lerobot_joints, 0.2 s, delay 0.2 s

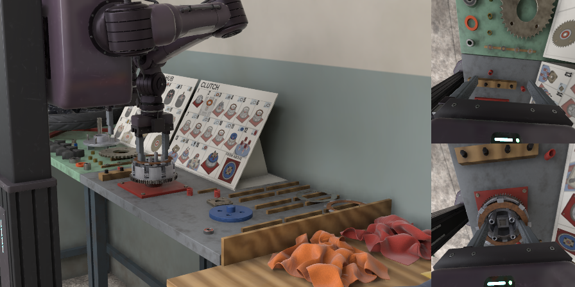R joints 96 -11 -111 102 -67 1 112, 287 106 93, 0 0 -100, 100 0 0, 66. L joints 116 86 -127 131 -80 -6 44, 322 336 134, 0 0 -100, 100 1 0, 110. Torso joints 762. Base. Camera -521 -1466 508, 53 82 -21, 84 -54 0
{"right_j1.pos": 96.2, "right_j2.pos": -10.8, "right_j3.pos": -110.7, "right_j4.pos": 102.2, "right_j5.pos": -67.2, "right_j6.pos": 1.2, "right_j7.pos": 112.3, "right_grip.pos": 60, "left_j1.pos": 115.9, "left_j2.pos": 85.8, "left_j3.pos": -126.8, "left_j4.pos": 130.8, "left_j5.pos": -80.2, "left_j6.pos": -6.0, "left_j7.pos": 44.2, "left_grip.pos": 100, "t1.pos": 761.7, "forward.pos": 0.0, "left.pos": 0.0, "turn_left.pos": 0.0}

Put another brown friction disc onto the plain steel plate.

{"right_j1.pos": 95.4, "right_j2.pos": -11.1, "right_j3.pos": -111.6, "right_j4.pos": 101.7, "right_j5.pos": -66.6, "right_j6.pos": 0.5, "right_j7.pos": 112.0, "right_grip.pos": 65, "left_j1.pos": 115.9, "left_j2.pos": 85.8, "left_j3.pos": -126.8, "left_j4.pos": 130.8, "left_j5.pos": -80.2, "left_j6.pos": -6.0, "left_j7.pos": 44.2, "left_grip.pos": 100, "t1.pos": 761.7, "forward.pos": -0.2, "left.pos": 0.2, "turn_left.pos": 0.0}
